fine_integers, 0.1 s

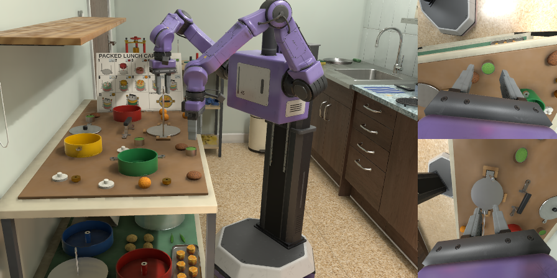R 443 -178 189, 0 0 -100, 98 -20 0, 26. L 467 94 91, 0 0 -100, 75 66 0, 59. Base. Camera 1208 1205 536, -55 -77 -33, -82 58 2
44268,-17811,18869,-24258,-19900,15,2650,46744,9377,9057,-12885,-28630,-51,5900,0,0,0

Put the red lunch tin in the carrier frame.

45438,-21662,17315,-27380,-15329,-17,2650,47719,3017,7401,-15180,-27582,-31,5900,4,0,1
